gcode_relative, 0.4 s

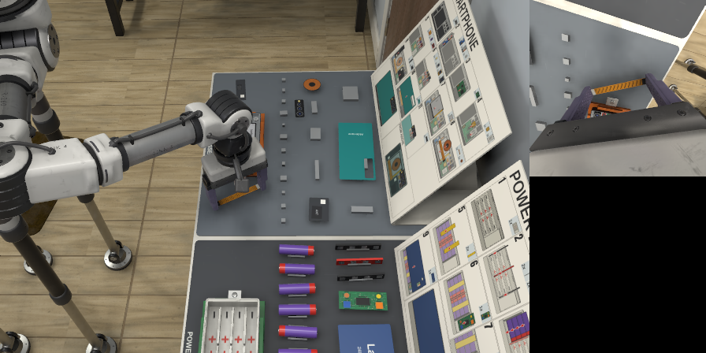R 618 -164 28, 0 0 -100, -90 -44 0, 94. Base. Camera 705 -830 936, -3 61 -79, 100 0 -4

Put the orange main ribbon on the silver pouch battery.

G91 G1 X-6.5 Y58.0 Z7.7 A-0.4 B0.2 C21.6 S89.0
